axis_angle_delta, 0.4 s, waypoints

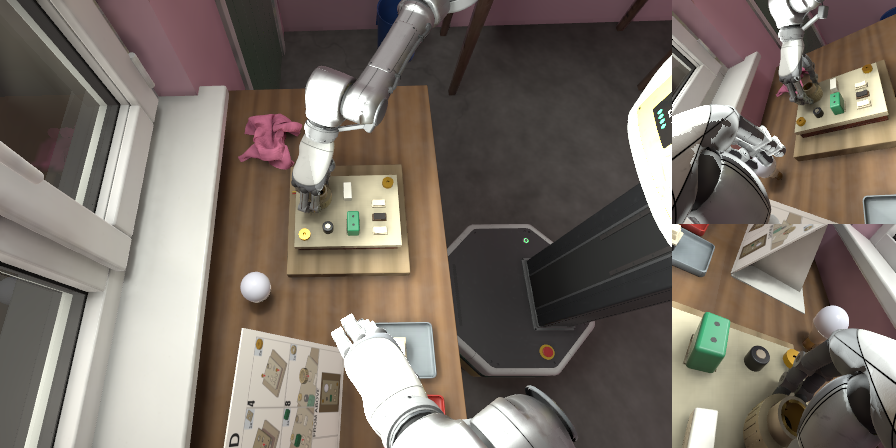R 634 -94 89, 1 -1 -100, 41 91 -1, 44, tips 14 20 134, 26 80 135, 6 80 135, -11 45 63. L 532 268 286, 0 0 -100, -50 87 0, 104, tips 9 10 133, 25 -112 135, 6 -113 135, -11 -113 131. Base. Camera 578 290 871, 2 -37 -93, -100 0 -3

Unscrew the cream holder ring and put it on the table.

right position: 0.1 0.0 0.0; rotation: 0.00 0.02 1.00 46.8; gripper: 2.9; thumb: 0.1 2.0 -0.4; index: -0.1 -1.0 -0.2; middle: 0.0 -0.9 -0.2; ring: 0.0 0.1 -0.2
left position: 0.0 0.1 0.0
base: 0.0 0.0 0.0
